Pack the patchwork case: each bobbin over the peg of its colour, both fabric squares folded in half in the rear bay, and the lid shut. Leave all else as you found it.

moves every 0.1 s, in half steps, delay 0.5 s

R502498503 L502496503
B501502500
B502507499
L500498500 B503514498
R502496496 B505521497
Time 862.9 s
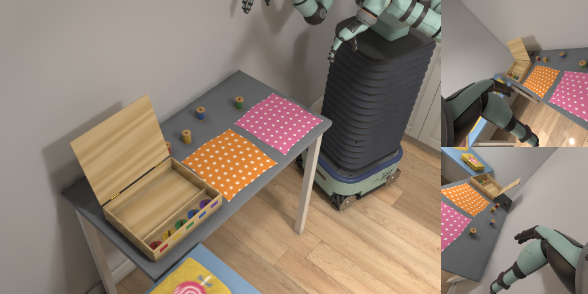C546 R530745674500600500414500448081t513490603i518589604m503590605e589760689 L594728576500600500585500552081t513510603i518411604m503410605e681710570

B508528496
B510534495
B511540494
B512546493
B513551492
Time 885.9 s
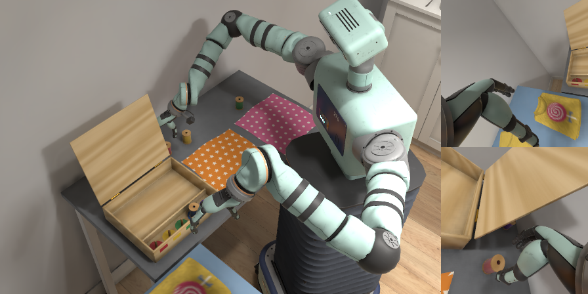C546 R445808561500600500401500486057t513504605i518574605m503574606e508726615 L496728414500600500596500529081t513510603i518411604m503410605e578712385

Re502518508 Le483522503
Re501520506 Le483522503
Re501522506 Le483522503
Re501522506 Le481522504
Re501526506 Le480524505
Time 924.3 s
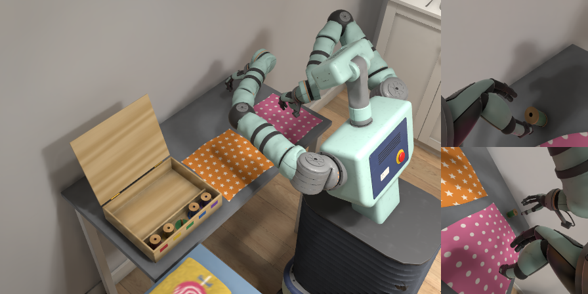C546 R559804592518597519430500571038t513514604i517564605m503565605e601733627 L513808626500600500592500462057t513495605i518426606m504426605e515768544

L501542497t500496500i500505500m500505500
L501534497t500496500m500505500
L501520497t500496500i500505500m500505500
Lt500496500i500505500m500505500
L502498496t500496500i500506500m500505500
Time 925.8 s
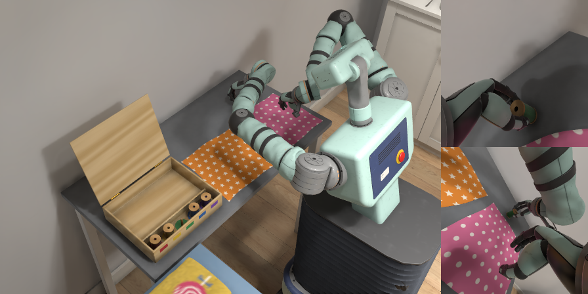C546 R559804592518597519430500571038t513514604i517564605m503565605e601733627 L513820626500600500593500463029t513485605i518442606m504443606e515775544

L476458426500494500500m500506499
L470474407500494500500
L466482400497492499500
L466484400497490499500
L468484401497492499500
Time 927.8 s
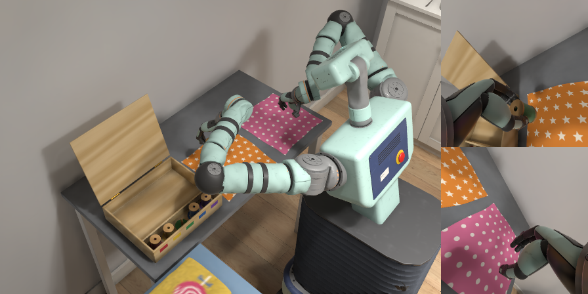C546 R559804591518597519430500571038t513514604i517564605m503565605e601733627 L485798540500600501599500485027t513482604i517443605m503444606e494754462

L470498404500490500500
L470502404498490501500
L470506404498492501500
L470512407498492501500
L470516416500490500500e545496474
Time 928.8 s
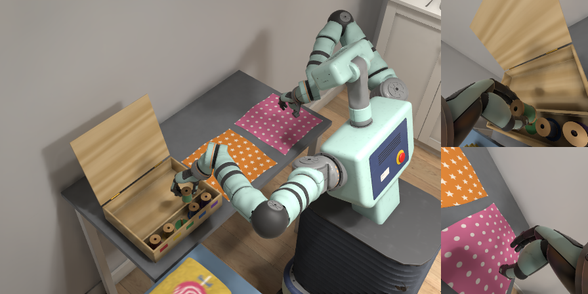C546 R559804591518597519430500571038t513514604i517564605m503565605e602733627 L469799489500600500600500502027t513482604i517443605m503444606e529743426

hold
hold
hold
L504496500
L505492501
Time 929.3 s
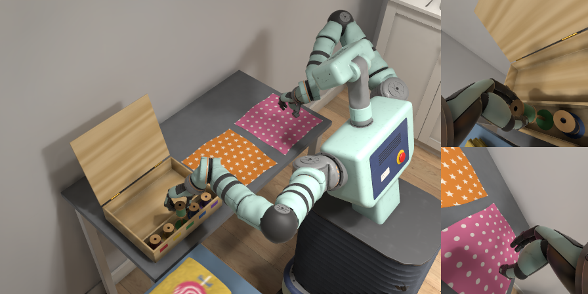C546 R559804591518597519430500571038t513514604i517564605m503565605e601733627 L465802480500600500600500505027t513482604i517443605m503444606e534743422

L505492501
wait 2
L501512502498500501500
L500528504497500502500
L502530503497500502500
L503528501
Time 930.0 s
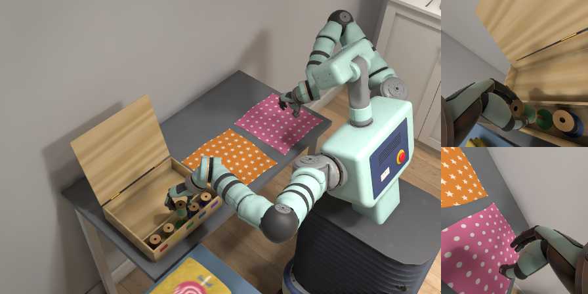C546 R559804591518597519430500571038t513514604i517564605m503565605e601733627 L466802480500600500600500505027t513482604i517443605m503444606e535743422

L503530501
L503530501
L504530500
L503526501
L503520501
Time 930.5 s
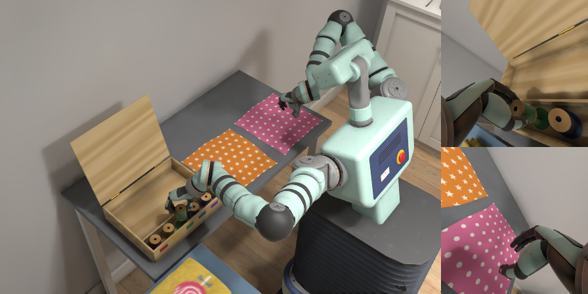C546 R559804591518597519430500571038t513514604i517564605m503565605e601733627 L465808481499600498600501505027t513482604i517443605m503444606e532743424

L504512500
L504504500
hold
hold
R502500511498500501500 L500496500t501489498i500508498m500505498
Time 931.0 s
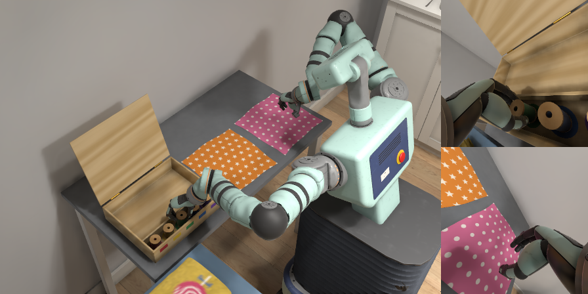C546 R559804591518597519430500571038t513514604i517564605m503565605e601733627 L465818481499600498600501505027t513482604i517443605m503444606e528744425

R498504524498500504500 L500494500t500496500i500503500m500502500
R494508545496498505500 L500494500t500501500i500499500m500499500
R489512566492496507500 L498492501t500501500i500498500m500498500
R489516580492498509500 L500482500t500501500i500498500m500498500
R486518589493498511500 L501466502t500501500i500497500m500497500e505504497
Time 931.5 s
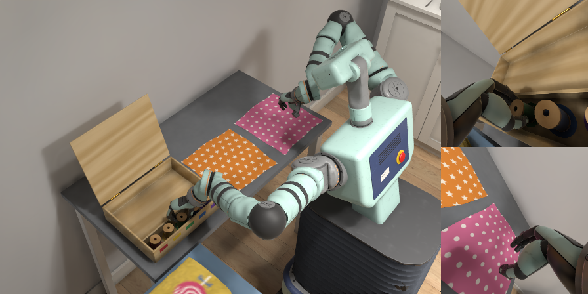C546 R559804592518597519430500571038t513514604i517564605m503565605e602733627 L465819481499600498600501505027t513482604i517443605m503444606e528744426

R487518590493496511500 L504448511500502500500t500504500i500495500m500494500e504504495
R487520590493496511500 L509438527500506500500t500503500i500495500m500494500e497504499
R487520590493496511500 L519452558500512500500t500501500
R488520588490496510500 L526476586500516500500t500499500
R488518583492498509500 L529488599502520499500
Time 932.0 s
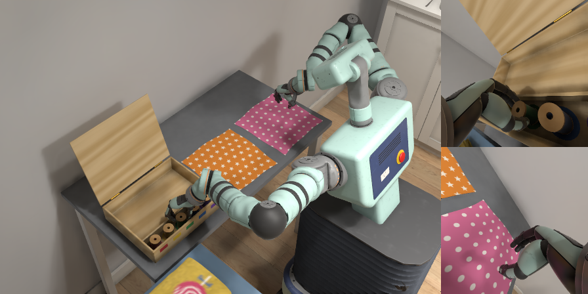C546 R555808611512599512428500570038t513514604i517564605m503565605e617748642 L464815481499600498600501505032t513485605i518440605m503441606e529744425

R489516573494498510500 L532492599502520499500
R493508552496498509500 L533494598502520499500t500499500
R497502532497498506500 L537498596502520499500
R499500514 L539500595503520501500
L540502594503520501500
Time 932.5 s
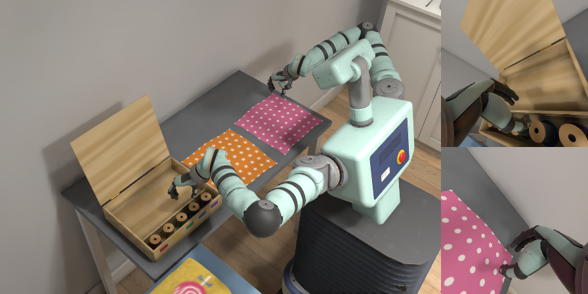C546 R551814633504600504426500567038t513514604i517564605m503565605e632758648 L469805496499600498600501495039t513487605i518436605m503436606e524745427

L543506595502520499500
L545508594502520499500e447524588
L544510592502520499500
L546512591503518501500
L546512591503516501500
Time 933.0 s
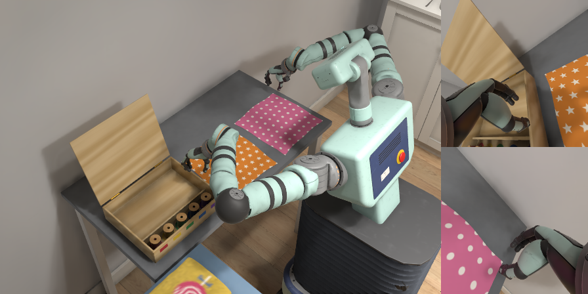C546 R549817643499600501425499566038t513514604i517564605m503565605e638762649 L479806526499600499596501474038t513486605i518436605m503436606e503752445

L546512591502516499500
L546512591502516499500
L544512592503516501500
L541512592501516502500
L541510592500516500500
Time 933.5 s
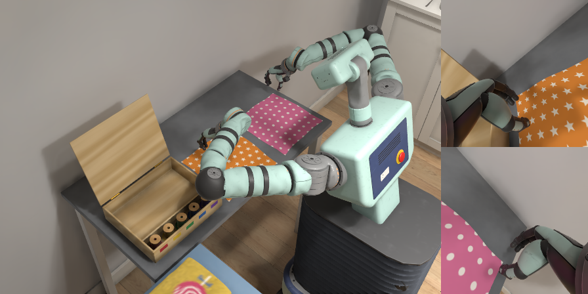C546 R549816643499600501425499566038t513514604i517564605m503565605e638762649 L491809553499600500590501457038t513486605i518436605m503436606e490759471

L542508593502514499500
L541508592503514501500
L540508585503514501500
L538506575502512499500
L529504555503508501500
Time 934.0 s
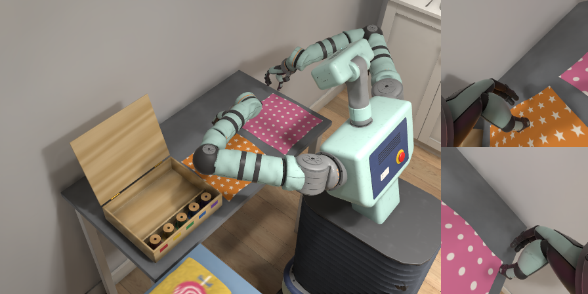C546 R549817643499600501425499566038t513514604i517564605m503565605e638762649 L501813577499600499583500445038t513486605i518436605m503436606e489764493

L518502531503506501500
L507498512
hold
hold
hold
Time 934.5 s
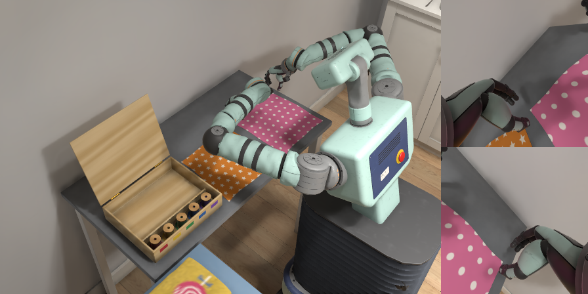C546 R549817643499600501425499566038t513514604i517564605m503565605e639762649 L513816602499600499576500435038t513486605i518436605m503436606e496769520

hold
hold
R500496496 L500498496
R499496494 L499498494
hold
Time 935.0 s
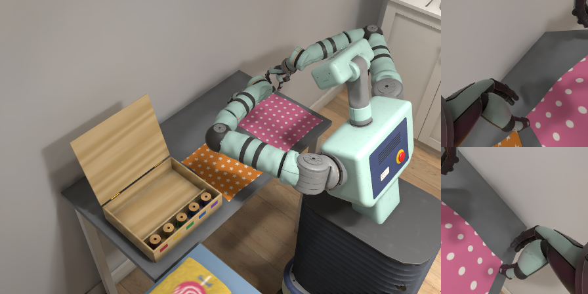C546 R549817643499600501425499566038t513514604i517564605m503565605e639762649 L514816604499600500575501434038t513486605i518436605m503436606e497770521

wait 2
R501514495 L503514498
R503530494500502500500 L505530497
R503538494 L505538497
R501538495 L503538498502502499500
R500532496500500500500 L501534497
R501524497 L501526497
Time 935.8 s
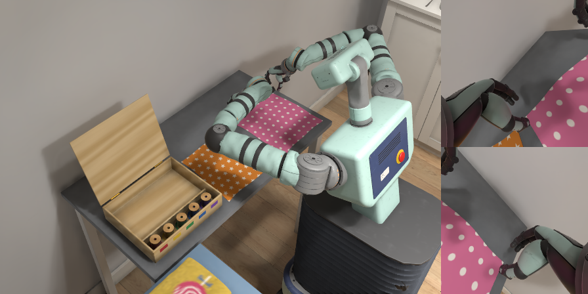C546 R549817643499600501425499566038t513514604i517564605m503565605e638762649 L513816604499600500575501434038t513486605i518436605m503436606e496770521

R502514496 L502514496
hold
R500506500
Lt500502500
Rt500501500i500498500m500498500 Lt500498500i500503500m500504500
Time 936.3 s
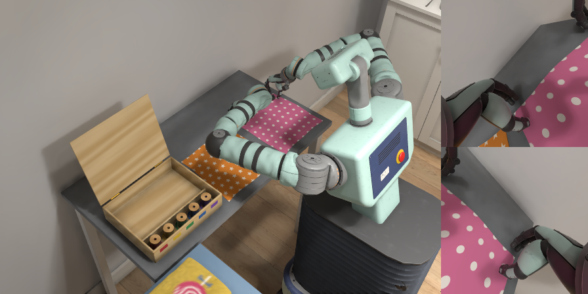C546 R549828642499600500426499567038t513514604i517564605m503565605e637768649 L514828604500600501574501433038t513486605i518436605m503436606e497777521

Rt500507500i500492500m500492500 Lt500492500i500509500m500509500
Rt500511500i500488500m500489500 L500506500499500503500t500489500i500512500m500513500
R498506501i500488500m500488500 Lt500489500i500513500m500513500
Rt501505500i500496500m501498500 Lt501491499i500505499m501502499
Rt502519495i500491497m501496498 Lt502478494i499511496m501505497
